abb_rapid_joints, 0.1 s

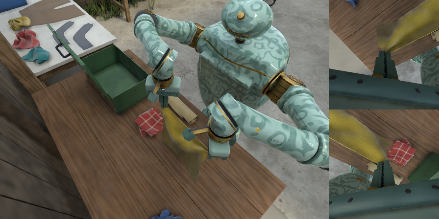R joints 131 11 -94 81 -102 119 -14, 482 -12 321, 0 0 -100, 70 -71 0, 2. L joints 126 45 -88 98 162 -136 63, 483 229 316, -1 0 -100, -71 -71 1, 3. Torso joints 254. Base. Camera 737 328 863, -36 -47 -81, -78 62 -2
T_ROB_R: MoveAbsJ [131.0,10.7,-94.1,80.8,-101.6,118.7,-14.2], vmax, fine, tool0;
T_ROB_R: g_MoveTo 1.9;
T_ROB_L: MoveAbsJ [126.1,44.7,-88.2,97.8,162.3,-136.0,62.6], vmax, fine, tool0;
T_ROB_L: g_MoveTo 2.6;
Set_torso [253.8];
Set_base [0.0,0.0,0.0];

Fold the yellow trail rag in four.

T_ROB_R: MoveAbsJ [131.1,10.7,-94.2,80.7,-101.6,118.8,-14.3], vmax, fine, tool0;
T_ROB_R: g_MoveTo 0.0;
T_ROB_L: MoveAbsJ [126.1,44.8,-88.2,97.8,162.3,-136.1,62.6], vmax, fine, tool0;
T_ROB_L: g_MoveTo 4.1;
